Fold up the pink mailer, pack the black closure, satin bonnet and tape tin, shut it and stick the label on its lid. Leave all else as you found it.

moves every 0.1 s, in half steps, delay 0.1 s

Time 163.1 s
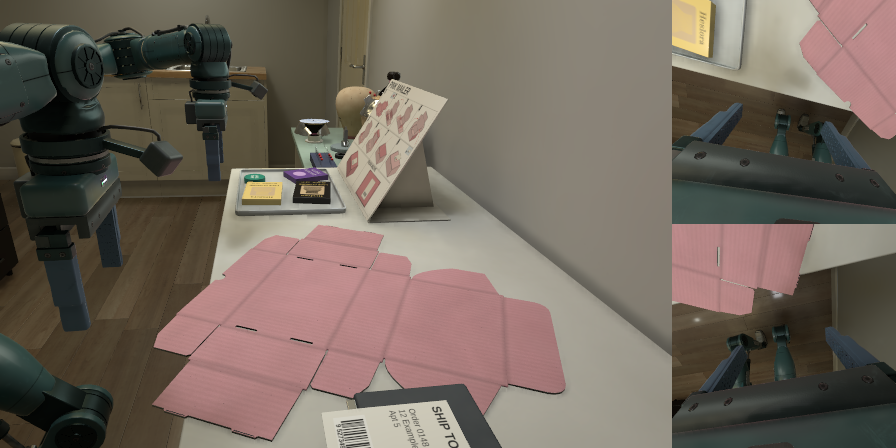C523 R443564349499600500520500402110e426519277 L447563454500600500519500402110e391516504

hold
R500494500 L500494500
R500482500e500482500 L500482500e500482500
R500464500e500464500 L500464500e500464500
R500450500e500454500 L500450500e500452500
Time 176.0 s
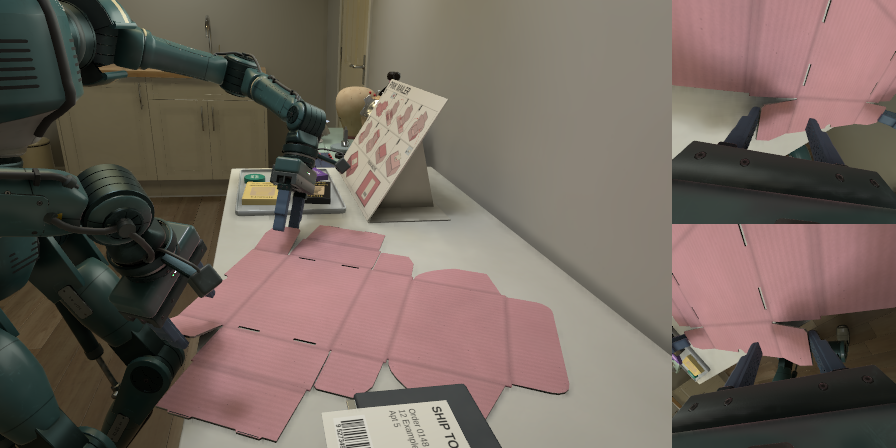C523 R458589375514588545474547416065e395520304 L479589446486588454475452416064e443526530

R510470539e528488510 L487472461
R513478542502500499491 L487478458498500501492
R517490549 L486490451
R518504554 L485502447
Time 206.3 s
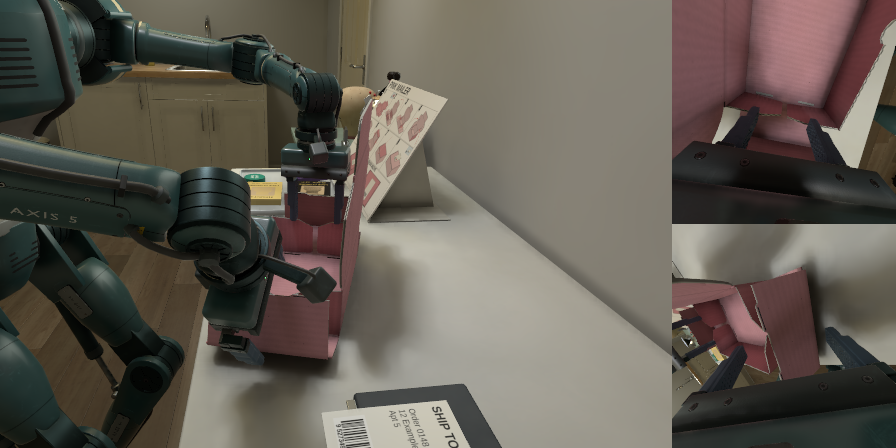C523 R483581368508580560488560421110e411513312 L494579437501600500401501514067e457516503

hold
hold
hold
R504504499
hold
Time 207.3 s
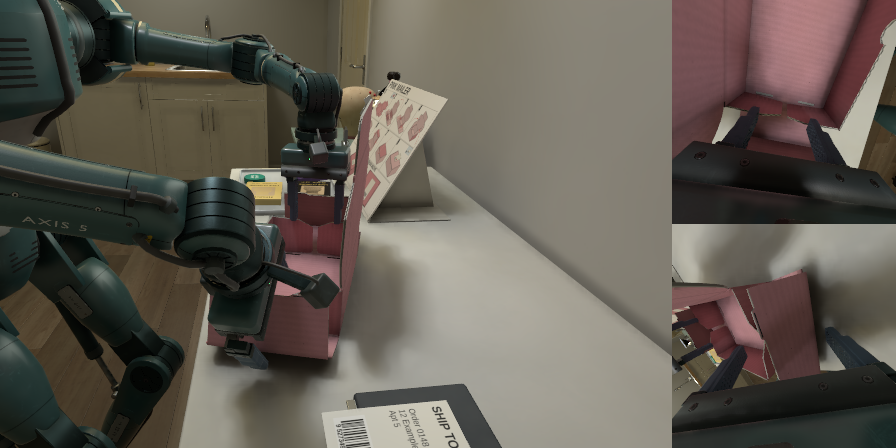C523 R484583369509580559489560421110e412514312 L494579437501600500401501514067e457516503

R511490543504500499500
R507464539510500499500
R506452534517500498500
R508450536527500497500e497502497
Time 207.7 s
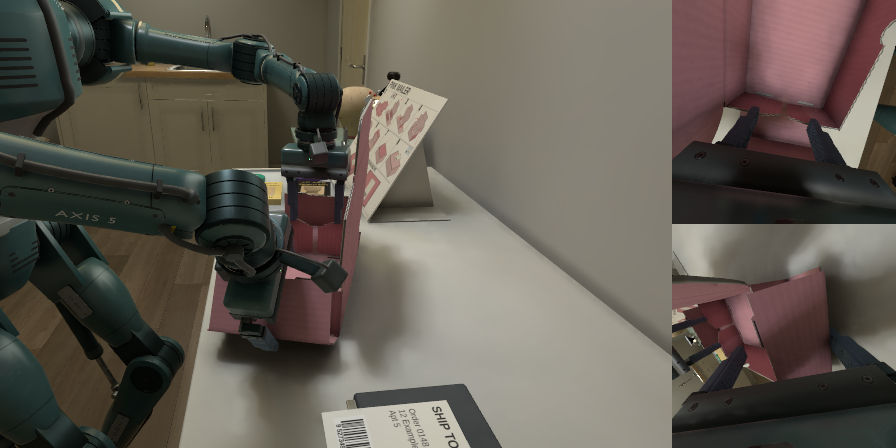C523 R486579377509577563490564424110e415515315 L494579437501600500401501514067e457516503

R506454537531500496495
R508472533526500496500
R506492524519500497482
R505508512
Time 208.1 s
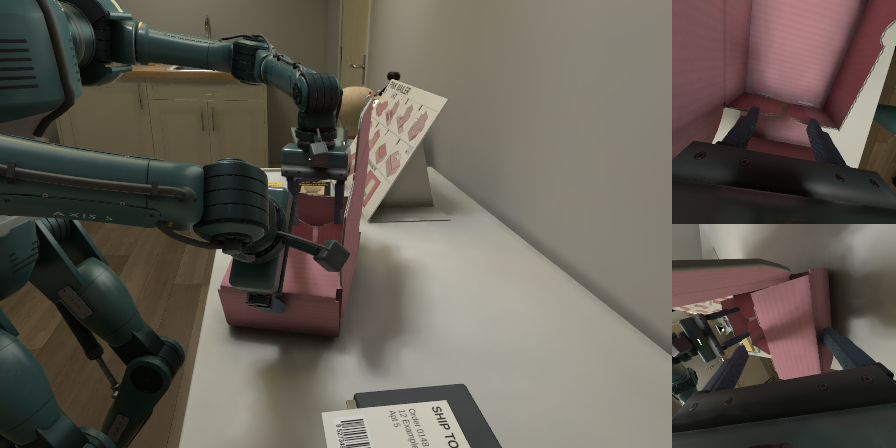C523 R487572384511564576491577436101e414516314 L494579437501600500401501514067e457516503

R503514500503500500481
R502518493491500502500
R502520493481500503483
R503520500469500504500
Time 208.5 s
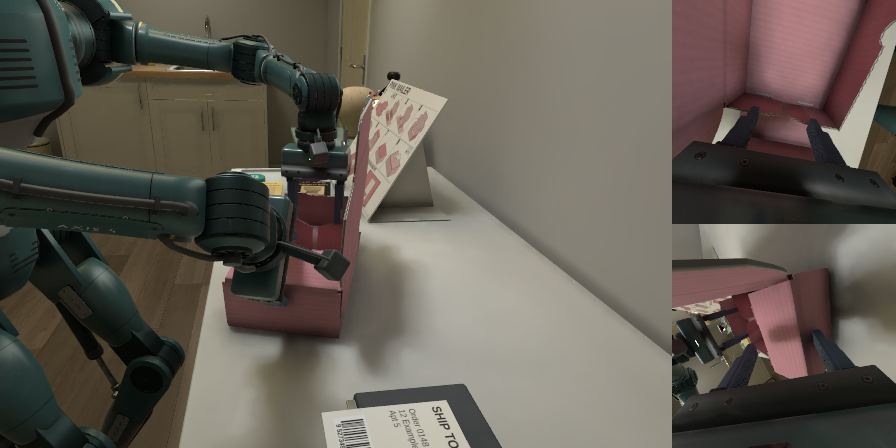C523 R487574383510565575491576435073e414518315 L494579437501600500401501514067e457516503

R503518503458500507491
R502516506451500508500e542440532
R502516506448500508500e547434544
R501516504448500508500e548444551
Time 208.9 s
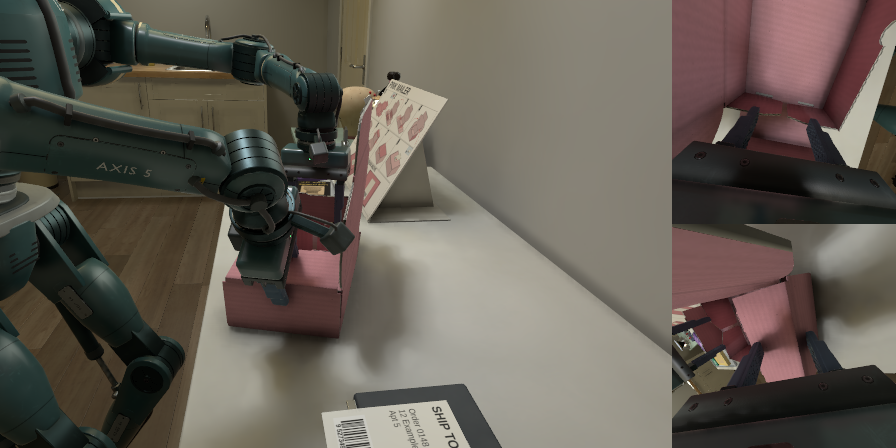C523 R487578384507585552489552416060e420510319 L494579437501600500401501514067e457516503

R501516502448500508495e547450560
R503522500447500509500
R503526500447500507494
R506528498457502493500
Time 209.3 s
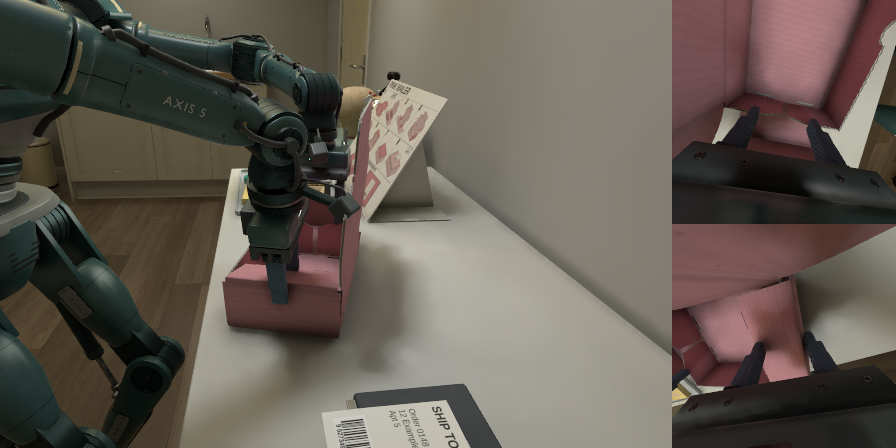C523 R487580384503598521487521403055e430499331 L494579437501600499401501514067e457516502

R509532495469502477495
R512534492481502463500e499496498
R513532494489500454495e489518475
R509528495492500448496e483534462
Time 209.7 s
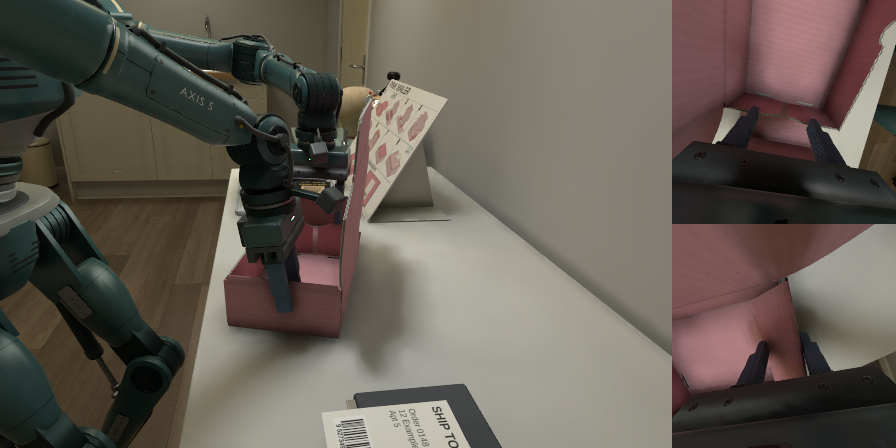C523 R489587383521598496486499401040e434495338 L494579437501600499401501514067e457516502

R506518495495500449493e482532465
R503508492495500461500
R504504486497500476482
R503504482
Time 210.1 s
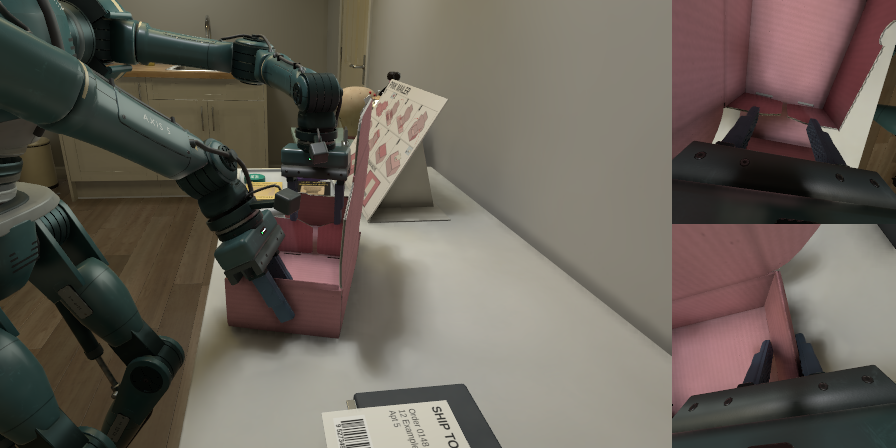C523 R489589382550586493487499401030e431501332 L494579437501600499401501514067e457516502

R501504483500500497490
R502506487498502501490
R502504487498502501490
R502504493498500501493
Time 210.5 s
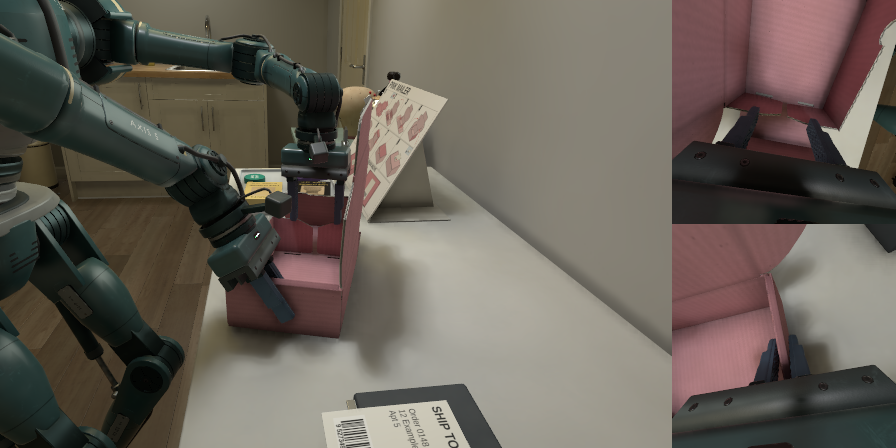C523 R489590380553585494487501401015e429502329 L494579437501600499401501514067e457516502

R503504495497500500494
R503504495498502501494
R503502497498502501495
R503502497498502501495
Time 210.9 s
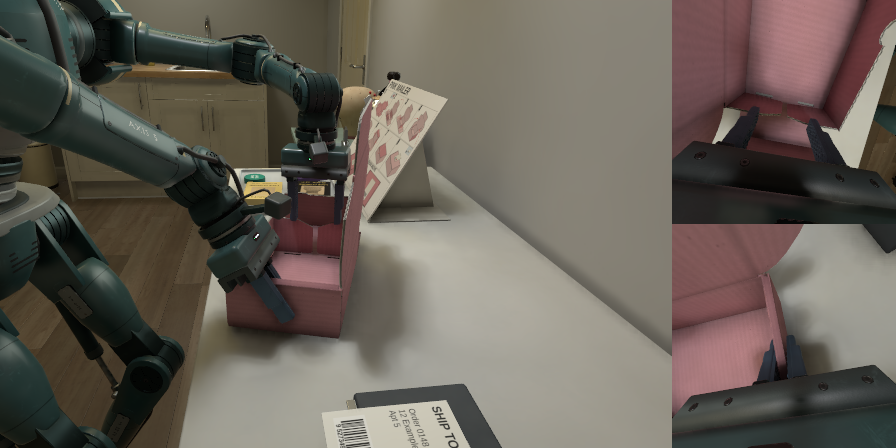C523 R489590380553585493487500401009e429502329 L494579437501600499401501514067e457516502

hold
hold
hold
hold
